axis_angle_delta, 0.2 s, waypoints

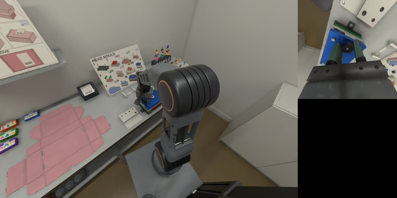R 404 -38 103, 0 0 -100, 61 79 0, 34. Base. Head -27 49. Camera 9 131 611, 58 -30 -76, -45 -89 0

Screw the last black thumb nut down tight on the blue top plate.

rotation: 0.01 -0.11 -0.99 0.1; gripper: 0.0
